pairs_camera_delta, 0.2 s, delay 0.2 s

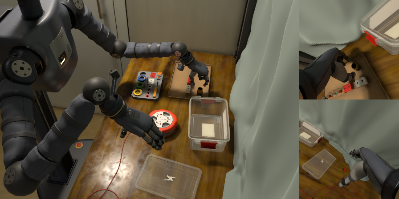R -25 115 923, 4 70 72, 98 11 -16, 96, tips 15 -12 123, 21 106 124, 4 106 125, -13 107 122, -28 104 102. L 250 -79 1532, 6 70 71, -98 -9 17, 25, tips 15 -19 124, 15 -75 125, 7 -44 75, -10 -40 66, -21 -39 60. Base. Camera 1123, -4 -70 -72

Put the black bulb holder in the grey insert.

R: position x=+0 y=+0 z=+0 | L: position x=+8 y=+10 z=+4 rotation rx=-0.1 ry=+0.2 rz=-0.3 grip=-1 thumb thumb_x=+0 thumb_y=-1 thumb_z=+0 middle middle_x=+0 middle_y=+0 middle_z=-1 ring ring_x=+0 ring_y=+0 ring_z=+0 little little_x=+0 little_y=+0 little_z=-1 | base forward=+0 left=+0 turn_left=+0.0
